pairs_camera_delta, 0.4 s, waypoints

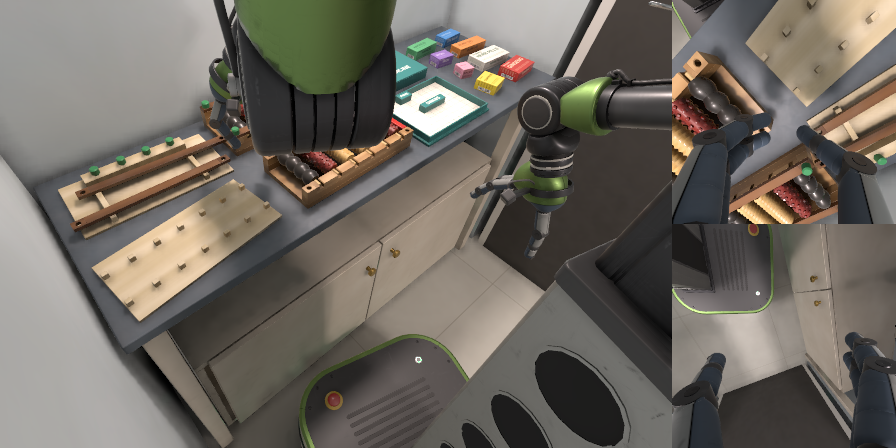R 322 -8 747, -16 50 85, -49 -79 37, 126, tips 0 -75 146, 12 74 147, -12 74 147. L -162 -151 720, -3 67 74, -100 -3 -1, 28, tips 0 23 145, 12 -22 147, -12 -22 147. Base. Camera 1350, 5 -65 -76

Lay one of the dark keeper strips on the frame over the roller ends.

R: position x=+0 y=+0 z=+0 index index_x=+0 index_y=+0 index_z=+0 middle middle_x=+0 middle_y=+0 middle_z=+0 | L: position x=-99 y=+15 z=-19 rotation rx=-3.0 ry=+22.0 rz=+28.5 thumb thumb_x=+0 thumb_y=+0 thumb_z=+0 index index_x=+0 index_y=+0 index_z=-1 middle middle_x=+0 middle_y=+0 middle_z=-1 | base forward=+0 left=+0 turn_left=+0.0
